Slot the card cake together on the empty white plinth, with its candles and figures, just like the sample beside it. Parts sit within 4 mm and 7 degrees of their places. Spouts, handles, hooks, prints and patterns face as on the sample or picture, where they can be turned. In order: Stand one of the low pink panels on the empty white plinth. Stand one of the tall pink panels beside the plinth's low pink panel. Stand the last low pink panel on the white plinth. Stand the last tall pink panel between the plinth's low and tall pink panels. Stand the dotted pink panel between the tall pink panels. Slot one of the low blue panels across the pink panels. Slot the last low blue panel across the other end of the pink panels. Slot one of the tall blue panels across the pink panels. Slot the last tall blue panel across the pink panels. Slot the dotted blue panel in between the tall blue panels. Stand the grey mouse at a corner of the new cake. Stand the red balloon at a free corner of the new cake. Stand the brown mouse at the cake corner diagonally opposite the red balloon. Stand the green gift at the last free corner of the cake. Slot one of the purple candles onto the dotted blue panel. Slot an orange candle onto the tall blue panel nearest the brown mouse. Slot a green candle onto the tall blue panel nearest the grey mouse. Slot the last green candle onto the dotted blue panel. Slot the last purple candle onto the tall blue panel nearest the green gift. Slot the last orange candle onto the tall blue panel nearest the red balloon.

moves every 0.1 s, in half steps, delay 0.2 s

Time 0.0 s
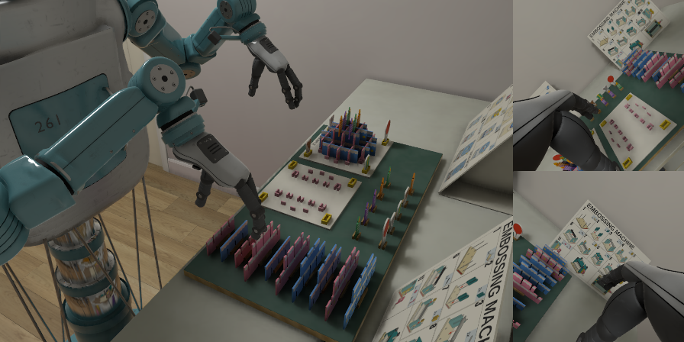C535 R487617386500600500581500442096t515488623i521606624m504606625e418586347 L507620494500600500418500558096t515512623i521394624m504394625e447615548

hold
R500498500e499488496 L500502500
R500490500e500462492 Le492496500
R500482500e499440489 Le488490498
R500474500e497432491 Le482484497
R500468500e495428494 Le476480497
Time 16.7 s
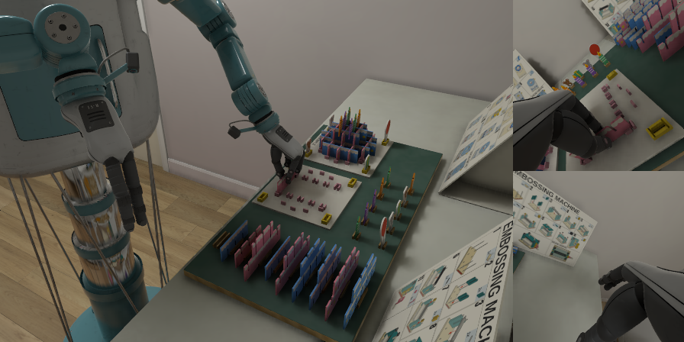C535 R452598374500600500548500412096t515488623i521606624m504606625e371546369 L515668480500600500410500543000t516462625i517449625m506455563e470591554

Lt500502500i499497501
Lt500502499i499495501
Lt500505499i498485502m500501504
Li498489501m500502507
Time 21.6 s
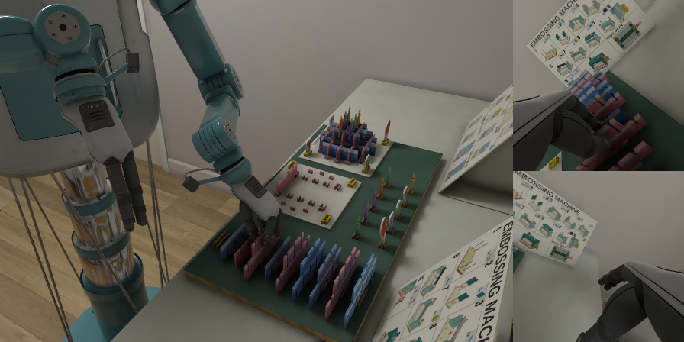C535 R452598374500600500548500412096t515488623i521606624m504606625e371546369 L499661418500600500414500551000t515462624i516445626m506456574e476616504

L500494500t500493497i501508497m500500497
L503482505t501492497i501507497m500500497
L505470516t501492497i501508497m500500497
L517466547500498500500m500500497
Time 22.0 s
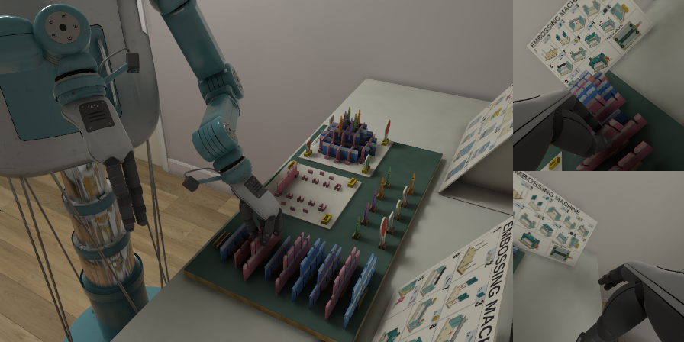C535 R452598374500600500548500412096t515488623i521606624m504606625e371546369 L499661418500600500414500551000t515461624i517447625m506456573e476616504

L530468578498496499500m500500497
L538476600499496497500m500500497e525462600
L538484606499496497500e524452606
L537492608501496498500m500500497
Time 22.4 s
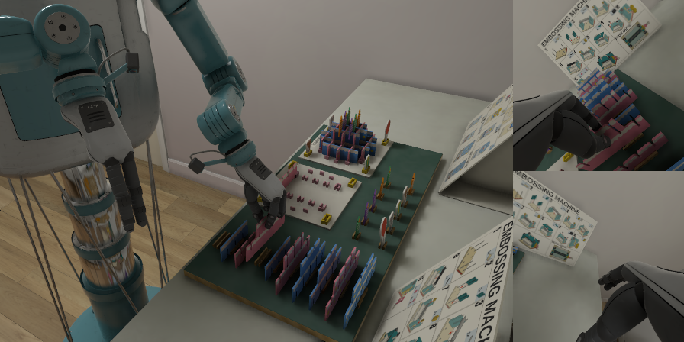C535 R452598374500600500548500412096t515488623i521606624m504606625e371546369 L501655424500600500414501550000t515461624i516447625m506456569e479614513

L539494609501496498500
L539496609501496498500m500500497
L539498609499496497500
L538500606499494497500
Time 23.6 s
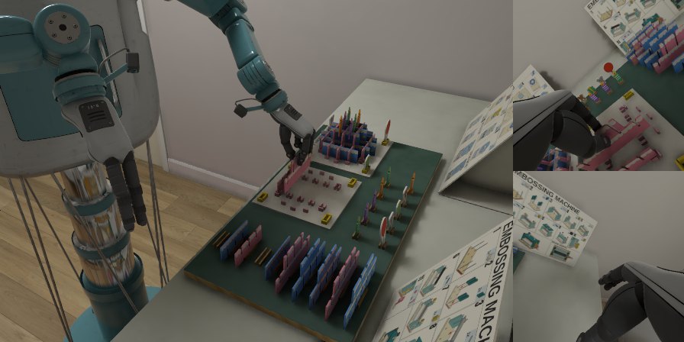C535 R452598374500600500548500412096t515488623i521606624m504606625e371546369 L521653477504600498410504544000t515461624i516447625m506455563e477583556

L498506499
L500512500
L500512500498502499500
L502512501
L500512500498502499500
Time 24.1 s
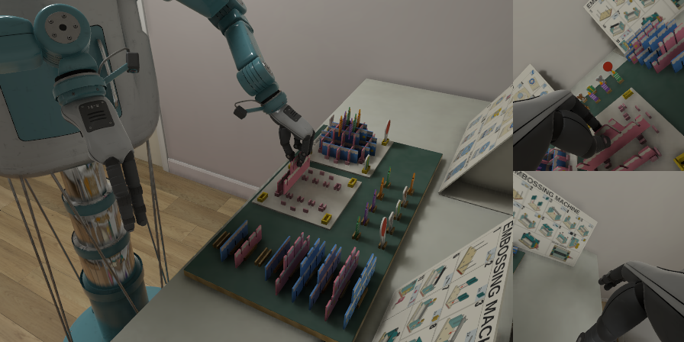C535 R452598374500600500548500412096t515488623i521606624m504606625e371546369 L521654477504600498410504544000t515461624i516447625m506455563e477584556

L500512500
L501512503
L501508503497500501500
L502508501
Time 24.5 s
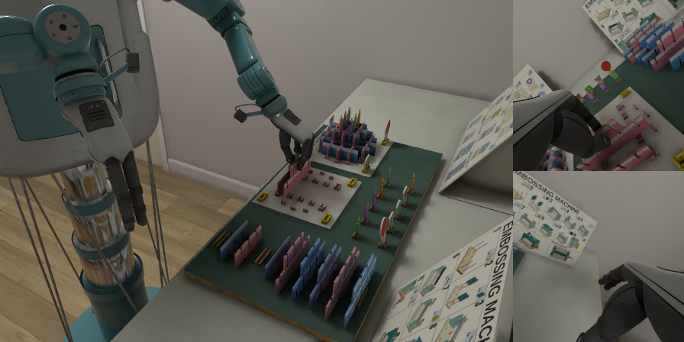C535 R452598374500600500548500412096t515488623i521606624m504606625e371546369 L521656477504600496411505545000t515461624i516447625m506455563e476585556

L502508501
L501508503
L501506504
L501506503501500498500
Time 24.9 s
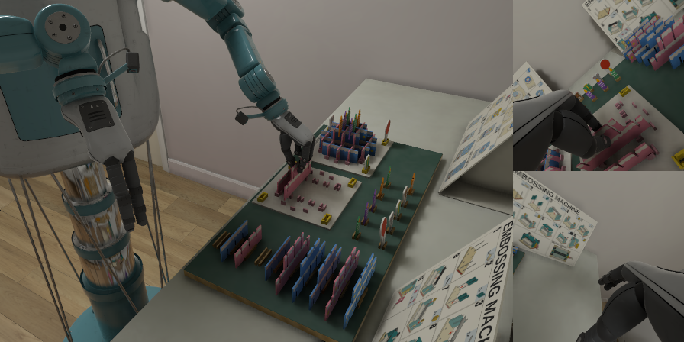C535 R452598374500600500548500412096t515488623i521606624m504606625e371546369 L521658477504600495411505545000t515461624i516447625m506455563e475586556

L501506498503500497500
L499508497505500497500
L497508495505500497500
L499506497504500499500
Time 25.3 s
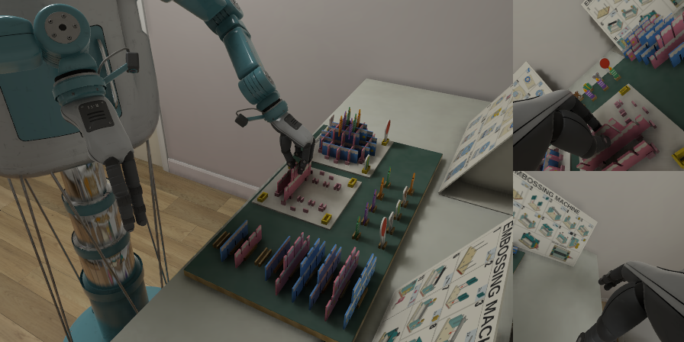C535 R452598374500600500548500412096t515488623i521606624m504606625e371546369 L521659477505600496411506545000t515461624i516447625m506455563e475587555

hold
hold
Lt501494498i501506498
Lt500497499i500503499
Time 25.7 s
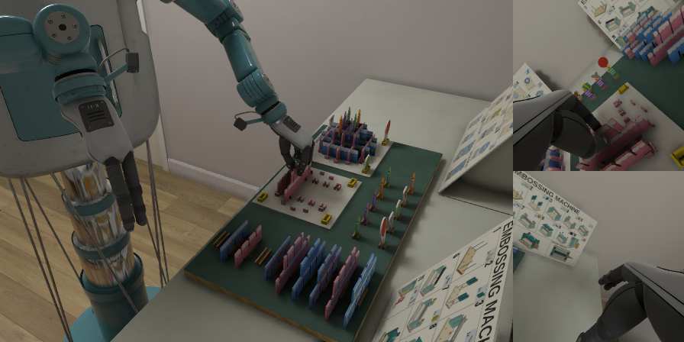C535 R452598374500600500548500412096t515488623i521606624m504606625e371546369 L521660477506600499411506546000t515460624i516447625m506455563e475588554

Lt500501500i500499500
Lt500501500i500499500
Lt500502500i500498500
Lt500502500i500498500
Lt500502500
hold
L498498499i499497500m500501505
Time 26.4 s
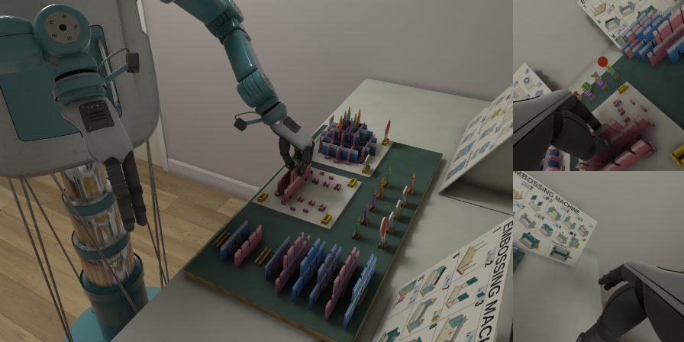C535 R452598374500600500548500412096t515488623i521606624m504606625e371546369 L521660477506600499411505546000t515463624i516445625m506455563e475588554

L498486499m500501504
L500470500m500501508
L498452493t500501500m500500505
L492442485e520474508
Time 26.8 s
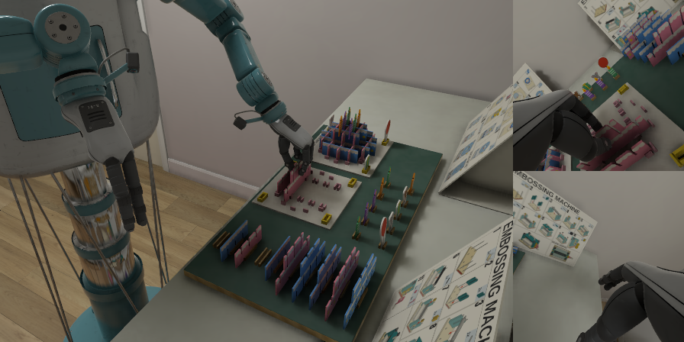C535 R452598374500600500548500412096t515488623i521606624m504606625e371546369 L521659477506600499411505546000t515464624i516442625m506456566e475588554

L478456457500502500500t500501501m500500502
L462482427501504503500m500500502
L453502408m500500502
L449512402501502503500m500500502
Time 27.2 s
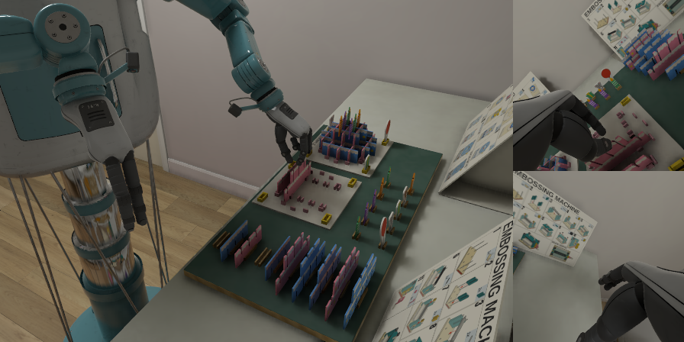C535 R452598374500600500548500412096t515488623i521606624m504606625e371546369 L518649471505600499412505546001t515465624i516442625m506456571e479585555

L447520402501504504500m500500502
L447524400
L447526400499504504500
L447526400499504504500
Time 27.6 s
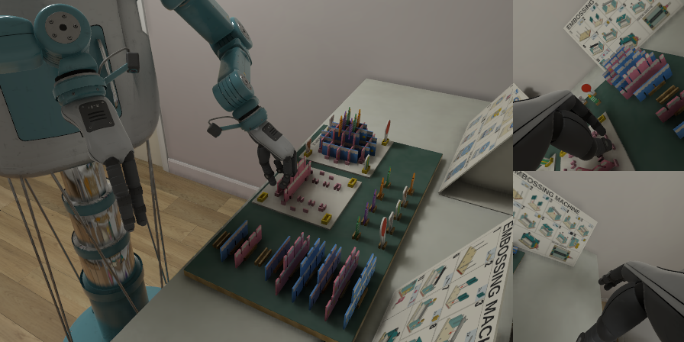C535 R452598374500600500548500412096t515488623i521606624m504606625e371546369 L507652451503600500412503548001t515465625i516442625m506456574e481600539

L448528404501504504500e477550405
L450528407e478540409
L460526427499502502500
L475520452499502502500
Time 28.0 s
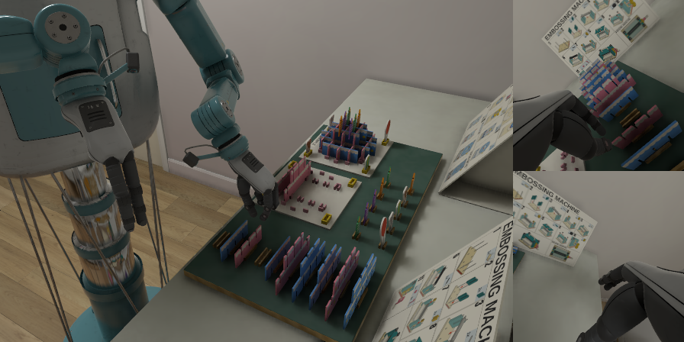C535 R452598374500600500548500412096t515488623i521606624m504606625e371546369 L496658431501600500414501550001t515465625i516442625m506456574e476613519

L488512477
L496504492
hold
hold
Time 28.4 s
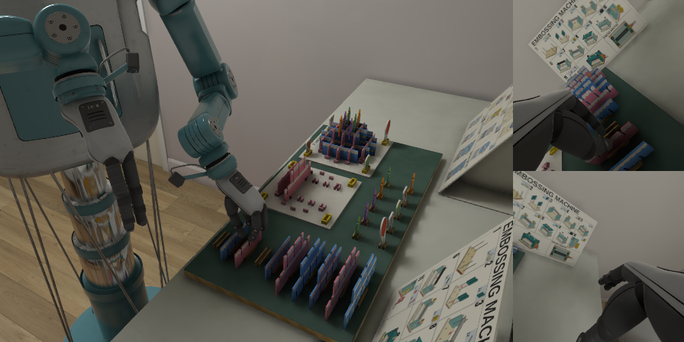C535 R452598374500600500548500412096t515488623i521606624m504606625e371546369 L491661422500600500414500551001t515465625i516442625m506456574e472617508

L500508500
L500518500
L499528502
L499534502
L500532500
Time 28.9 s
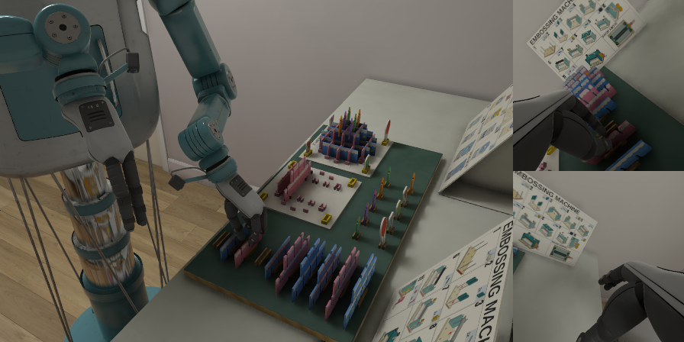C535 R452598374500600500548500412096t515488623i521606624m504606625e371546369 L491664422500600500414500551001t515465625i516442625m506456574e472617508

L500524500
L500512500
hold
hold
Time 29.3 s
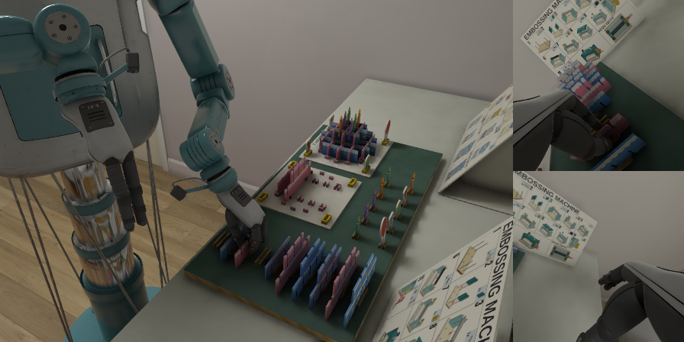C535 R452598374500600500548500412096t515488623i521606624m504606625e371546369 L491670422500600500414500551001t515465625i516442625m506456574e471618509

Lt500496500i500502500
Lt500494499i500505500
Lt500494499
Lt500495500i500505500
Lt500498499i500502499
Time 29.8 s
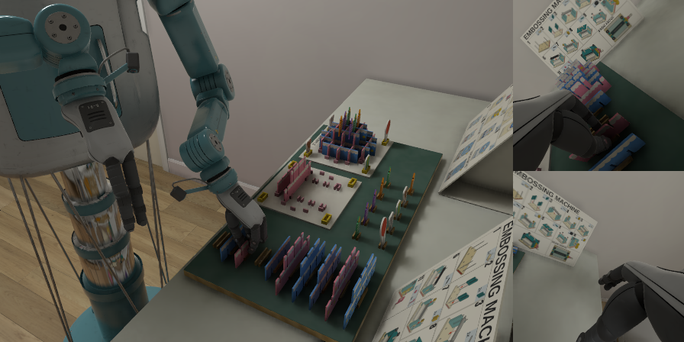C535 R452598374500600500548500412096t515488623i521606624m504606625e371546369 L491670422500600500414500551000t515461624i516444626m506456574e470618509

Lt501495498i501506497m500500498
L500498500t501493497i501508496m500500497
L500494500i501507497m500500497
L502482501t501493498i501507498m500500497
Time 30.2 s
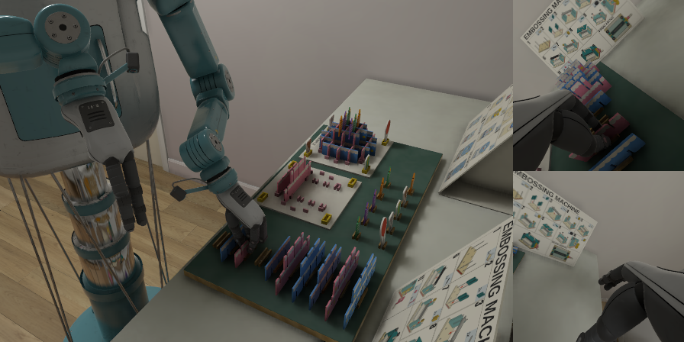C535 R452598374500600500548500412096t515488623i521606624m504606625e371546369 L491670422500600500414500551000t515460624i516446625m506456573e470618509

L508472507m500500497
L528468525m500500497
L548470547499498497500
L567476561m500500497e540468561
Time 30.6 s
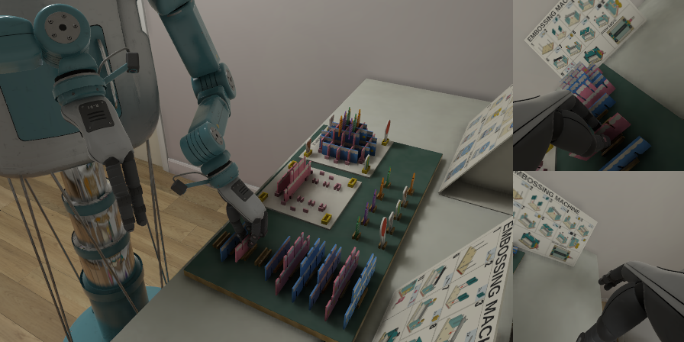C535 R452598374500600500548500412096t515488623i521606624m504606625e371546369 L492665423500600500414500551000t515460624i516446625m506456569e471618509

L573486567499496497500e543460564
L577492570
L577498570499496497500m500500497
L577500570499496497500
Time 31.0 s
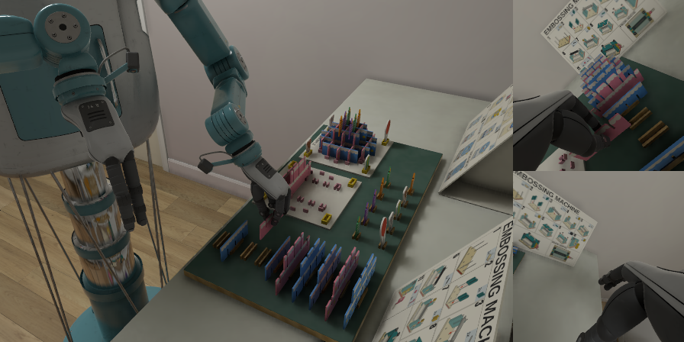C535 R452598374500600500548500412096t515488623i521606624m504606625e371546369 L506661435501600499413502549000t515460624i516446625m506456566e479612520

L577502570
L577502570501496498500m500499498
L577502570499496497500e524450543
L573504567499496497500e522452538
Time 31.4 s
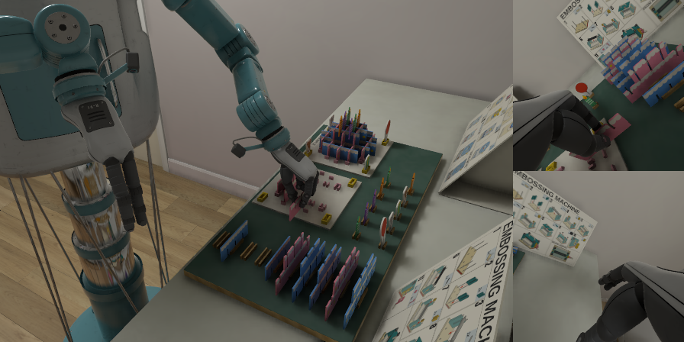C535 R452598374500600500548500412096t515488623i521606624m504606625e371546369 L522661450503600498412503547000t515460624i516446625m507456564e485602532

L569506561499496497500e518460531
L550508547
L532508531501498498500
L515504513
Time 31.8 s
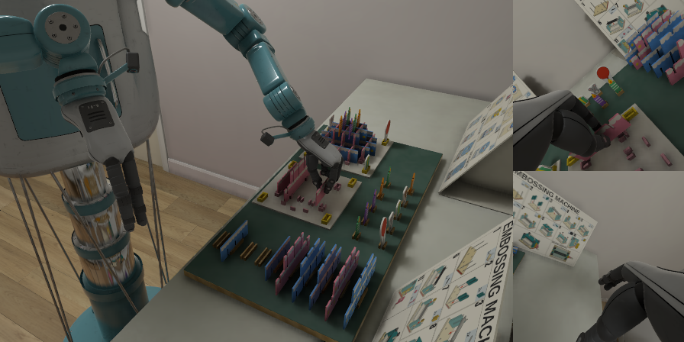C535 R452598374500600500548500412096t515488623i521606624m504606625e371546369 L537662463504600497411505545000t515460624i516446625m507455563e489593540

L505502504
hold
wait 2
L498504499497502501500
L499510502495504503500
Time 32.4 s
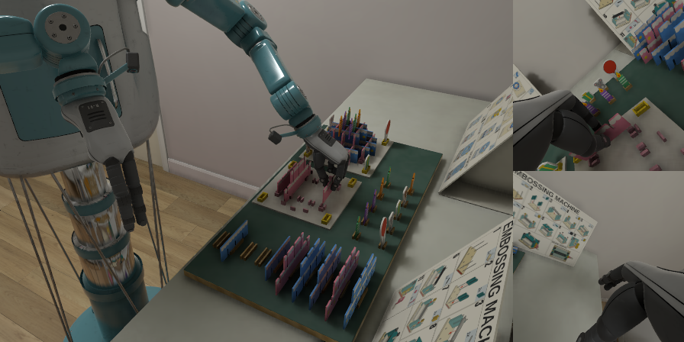C535 R452598374500600500548500412096t515488623i521606624m504606625e371546369 L540663465505600498411505544000t515460624i516446625m507455563e490591542

L499512504495504503500
L499510502495502503500
L500508500495502503500
L502510501
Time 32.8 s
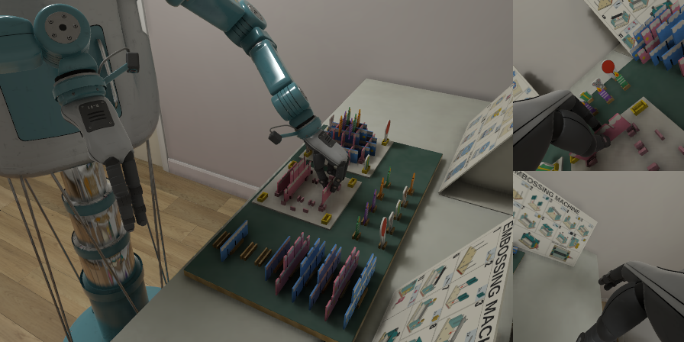C535 R452598374500600500548500412096t515488623i521606624m504606625e371546369 L540665466503600495411505546000t515460624i516446625m507455563e490591542

L501510503497500501500
L501508503
L501506504
L501506503503500497500
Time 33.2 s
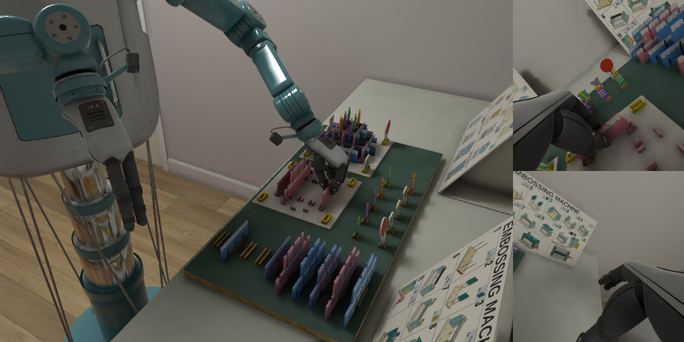C535 R452598374500600500548500412096t515488623i521606624m504606625e371546369 L540667466502600493412505547000t515460624i516446625m507455563e489591542

L500506500508500496500
L499506496508500496500
L499506496508500496500
hold
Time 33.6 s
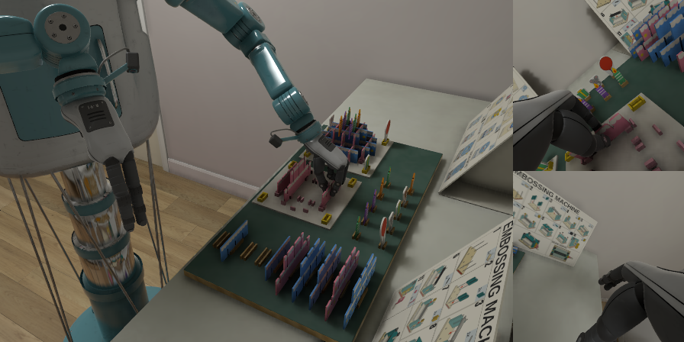C535 R452598374500600500548500412096t515488623i521606624m504606625e371546369 L540668466503600494412505547000t515460624i516446625m507455563e489592541

L498502499
hold
hold
Lt501495498i501505498
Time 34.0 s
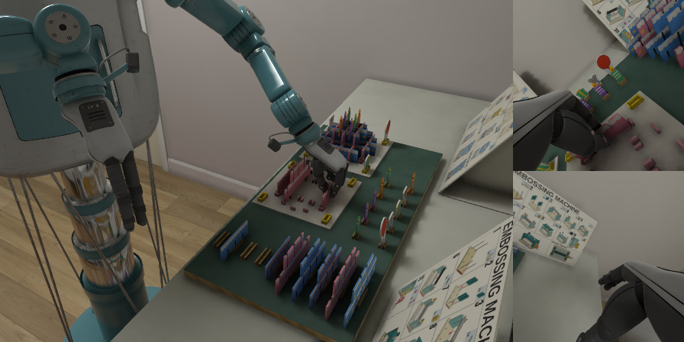C535 R452598374500600500548500412096t515488623i521606624m504606625e371546369 L540668466505600498412505547000t515460624i516446625m507455563e489593540

Lt500498499i500502499
Lt500501500i500499500
Lt500501500i500499500
Lt500502500i500498500
Lt500503500i499498500
Li499497500
Lm500500502
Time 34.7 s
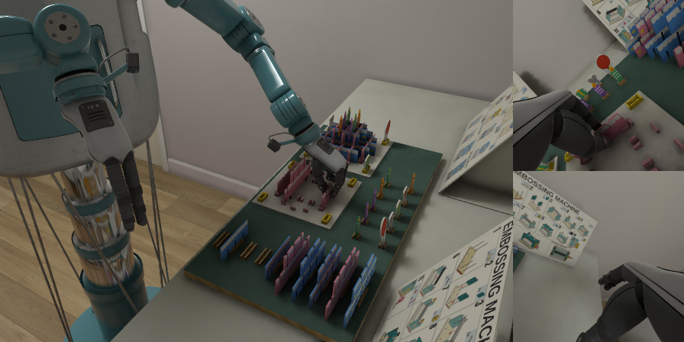C535 R452598374500600500548500412096t515488623i521606624m504606625e371546369 L540669466505600498412505547000t515461624i516444625m507455563e488593540

L501496498t501502500
L500482500i500499500m500501507
L500468500t500501500m500503506
L497462495m500501507
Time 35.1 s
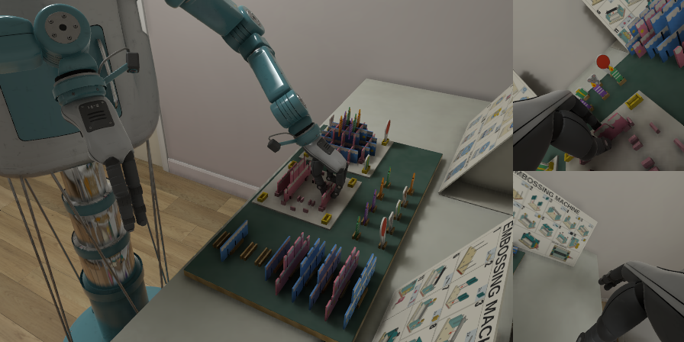C535 R452598374500600500548500412096t515488623i521606624m504606625e371546369 L540669465505600498412505547000t515464624i516442625m507455564e489593540

L492464485m500500505
L482470457
L470476428501502503500m500500502
L460478406e517536440
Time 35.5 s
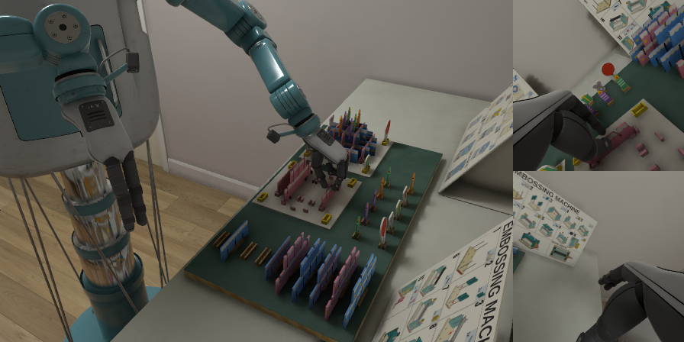C535 R452598374500600500548500412096t515488623i521606624m504606625e371546369 L539662464505600498412506547001t515465624i516441625m507457572e490591542

L454478398501504503500
L453480395501504503500
L452482393
L452482393501502503500
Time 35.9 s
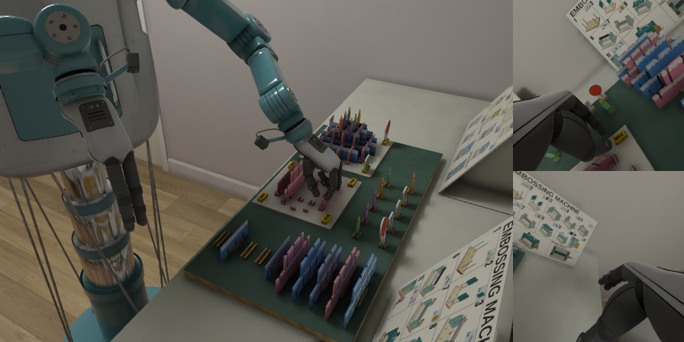C535 R452598374500600500548500412096t515488623i521606624m504606625e371546369 L531657447504600498412504548001t515465624i516441625m507457574e493597531

L454484393501504504500
L455486396501504504500
L457490403
L467498425499502502500
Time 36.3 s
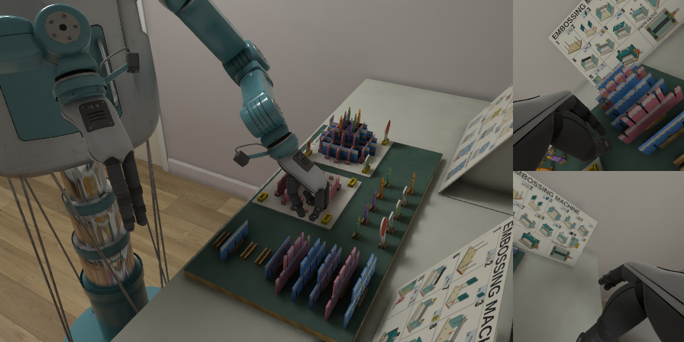C535 R452598374500600500548500412096t515488623i521606624m504606625e371546369 L521653425502600499413502550001t515465624i516441625m507457574e491607511

L479506452
L490506478
L495502494500500500500
hold
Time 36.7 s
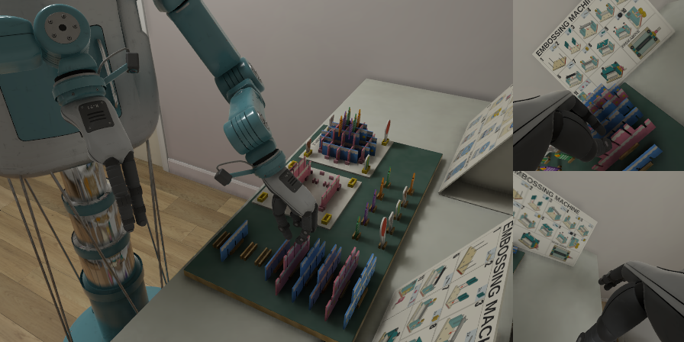C535 R452598374500600500548500412096t515488623i521606624m504606625e371546369 L514653409500600500414500551001t515465624i516441625m507457574e488611495

hold
hold
L502508501
L502518501
L500530500
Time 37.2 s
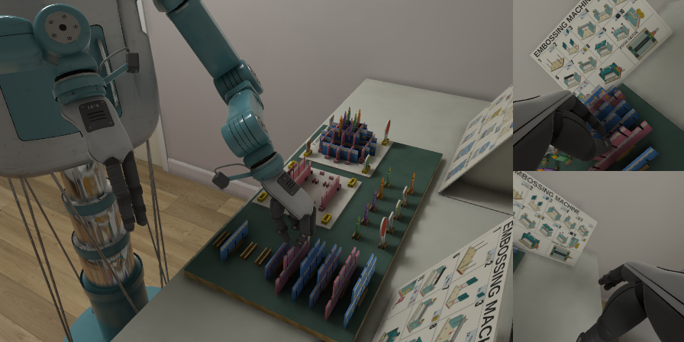C535 R452598374500600500548500412096t515488623i521606624m504606625e371546369 L513653408500600500414500551001t515465624i516441625m507457574e487611495

L500534500
L500532500
L500524500e502500501
Le504498501
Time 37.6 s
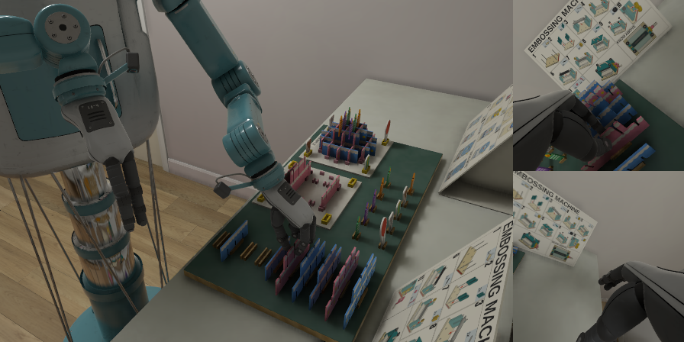C535 R452598374500600500548500412096t515488623i521606624m504606625e371546369 L514659409500600500414500551001t515465624i516441625m507457574e486612495

hold
L500500500
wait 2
Lt500496500i500504500
hold
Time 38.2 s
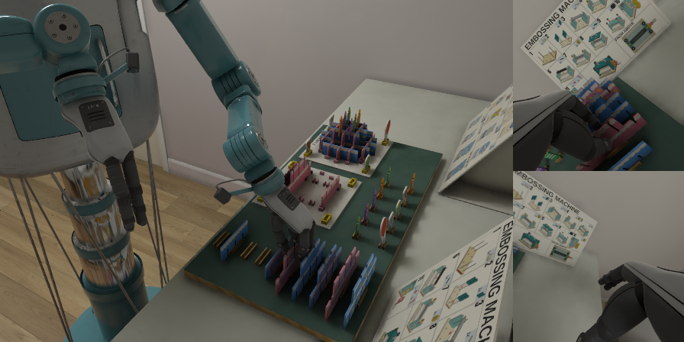C535 R452598374500600500548500412096t515488623i521606624m504606625e371546369 L514661409500600500414500551001t515465624i516441625m507457574e486612495

Li500505500
Lt500496500i501505500
Li501505500
Lt500499500i500503499
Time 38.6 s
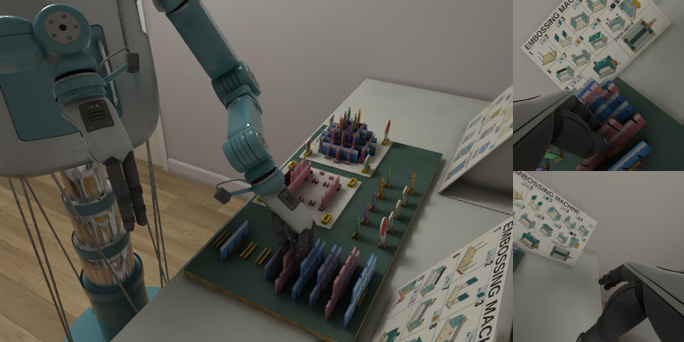C535 R452598374500600500548500412096t515488623i521606624m504606625e371546369 L514661409500600500414500551000t515461624i516445626m507457574e486612495

L500498500t501495498i501507497m500500498
L500494500t501492497i501507497m500500497
L502482501t501489496i501505498m500500497
L504468508t501487497i501506498m500500497
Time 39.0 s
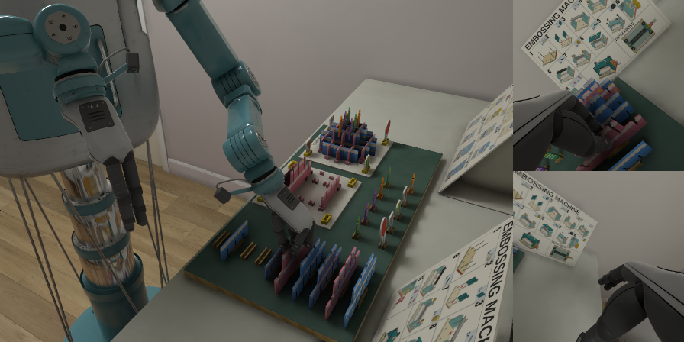C535 R452598374500600500548500412096t515488623i521606624m504606625e371546369 L514661409500600500414500551000t515463625i517449625m507457573e486612495

L510452528m500500497
L516444555500498500500m500500497
L524452579
L530466593499498497500i501507498m500500497
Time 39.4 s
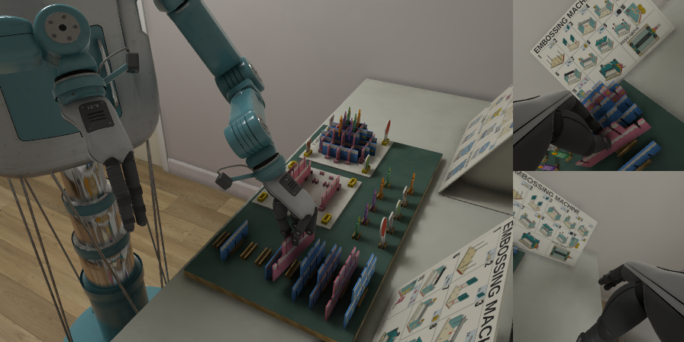C535 R452598374500600500548500412096t515488623i521606624m504606625e371546369 L515653412500600500414500551000t515462625i517449625m507457569e488611497

L532480600499496497500
L532488600
L532496600501496498500m500499497e511448598
L531502602501496498500
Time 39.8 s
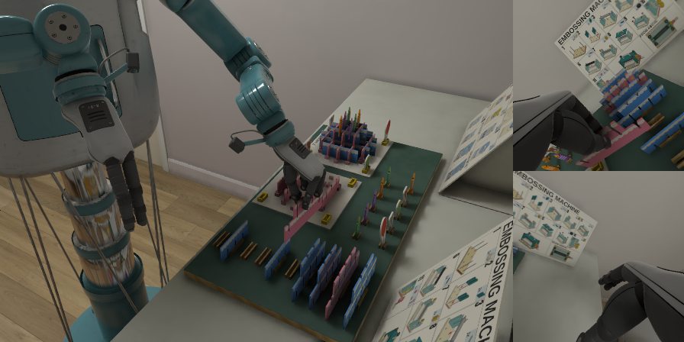C535 R452598374500600500548500412096t515488623i521606624m504606625e371546369 L521647431502600499413502549000t515461625i517448626m507457566e492605515

L531506602499496497500
L531508602499496497500
L532514598
L529520589501498498500
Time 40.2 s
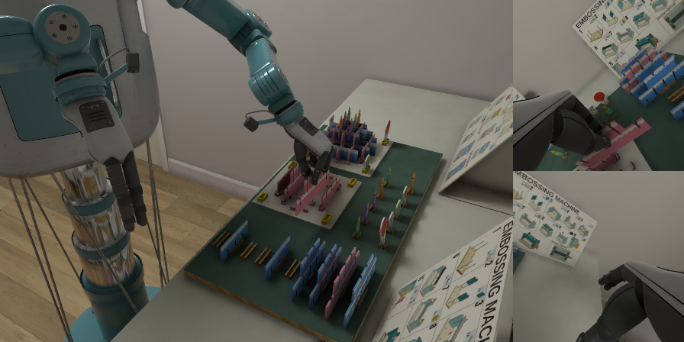C535 R452598374500600500548500412096t515488623i521606624m504606625e371546369 L528647452503600498412504547000t515461625i516448626m507456563e493594535

L520524565501498498500
L511524539
L505516516t503489496m500499499
hold
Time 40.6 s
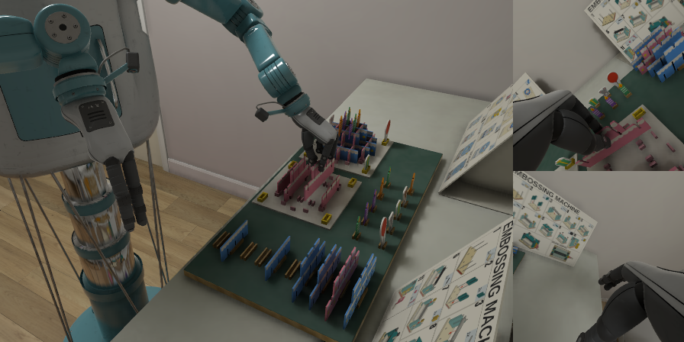C535 R452598374500600500548500412096t515488623i521606624m504606625e371546369 L533651468504600497411505546000t515461625i516448626m507456563e488586548

hold
hold
L500500500500498500500
L500504500502498501500
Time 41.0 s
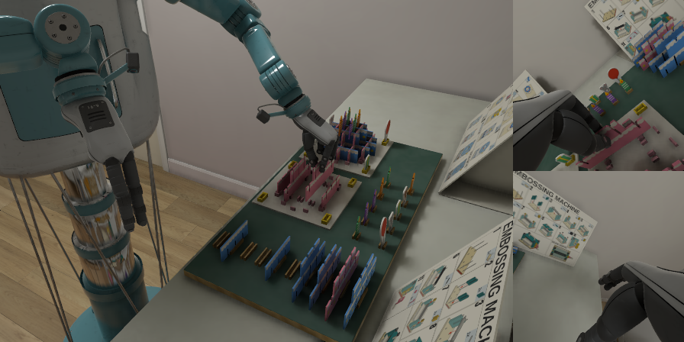C535 R452598374500600500548500412096t515488623i521606624m504606625e371546369 L534652469504600498411505546000t515461625i516448626m507455562e486586549

L501508498502498501500
L501512498503496499500
L500512500503496499500
L500512500502496501500
